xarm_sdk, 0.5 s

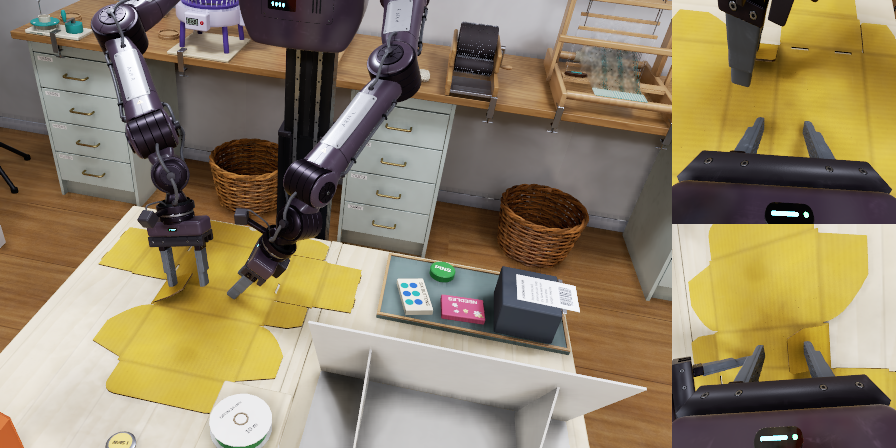R 630 -96 48, 32 22 -92, -4 -97 -24, 56. L 581 -8 18, -2 -56 -83, -100 4 0, 56. Base. Camera 1446 261 804, -81 -8 -57, -15 99 8
right.set_servo_cartesian([630.2, -95.5, 48.0, -165.4, -17.5, -6.6])
right.set_gripper_position(431)
left.set_servo_cartesian([581.1, -8.2, 18.1, -179.8, -34.0, -92.7])
left.set_gripper_position(430)
base.move(0.0, 0.0, 0.0)

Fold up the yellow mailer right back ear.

right.set_servo_cartesian([631.1, -87.7, 29.2, -165.2, -17.5, -6.6])
left.set_servo_cartesian([576.3, -6.4, 3.1, -180.1, -32.8, -92.5])
left.set_gripper_position(435)
base.move(0.0, -0.2, 0.0)
